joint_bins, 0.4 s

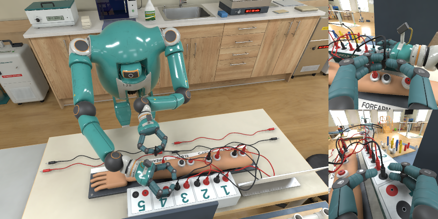R joints 77 22 -28 42 112 -37 14, 763 16 113, 53 82 -21, 84 -54 1, 22, tips 0 -20 129, 12 19 130, -12 19 130. L joints 63 12 -42 97 -29 -76 150, 643 -20 156, 97 0 -23, 0 -100 0, 5, tips 0 13 130, 12 -8 131, -12 -9 131. Torso joints 425. Base. Camera 1084 -122 780, -71 22 -67, 31 95 -1

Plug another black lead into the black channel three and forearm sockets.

135 173 86 195 105 143 213 44 128 128 128 128 128 128 128 128 128 124 126 124 120 122 134 135 0 128 128 128 128 128 128 128 128 128 129 128 128 128
